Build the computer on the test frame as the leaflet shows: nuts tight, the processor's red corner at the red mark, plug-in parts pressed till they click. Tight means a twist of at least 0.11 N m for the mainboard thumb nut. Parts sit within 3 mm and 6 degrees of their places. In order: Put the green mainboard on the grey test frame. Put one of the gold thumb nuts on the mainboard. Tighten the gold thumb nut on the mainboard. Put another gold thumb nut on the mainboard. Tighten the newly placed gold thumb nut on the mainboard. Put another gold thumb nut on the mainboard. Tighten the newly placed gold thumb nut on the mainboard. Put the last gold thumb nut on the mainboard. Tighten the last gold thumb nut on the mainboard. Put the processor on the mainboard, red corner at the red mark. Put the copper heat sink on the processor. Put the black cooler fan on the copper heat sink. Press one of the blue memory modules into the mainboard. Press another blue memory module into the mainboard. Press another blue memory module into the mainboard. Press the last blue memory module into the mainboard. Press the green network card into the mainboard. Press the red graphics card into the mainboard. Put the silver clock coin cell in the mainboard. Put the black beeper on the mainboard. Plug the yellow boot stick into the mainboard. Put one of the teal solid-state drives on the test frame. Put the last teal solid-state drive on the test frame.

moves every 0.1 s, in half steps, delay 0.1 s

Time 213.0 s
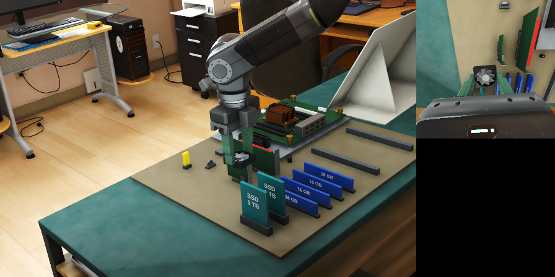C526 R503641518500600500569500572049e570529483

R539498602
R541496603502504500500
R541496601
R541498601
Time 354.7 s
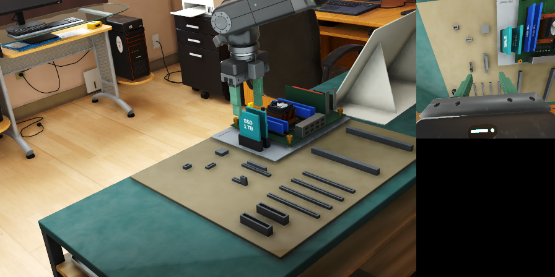C526 R510627549500600500574500567060e575528496

done
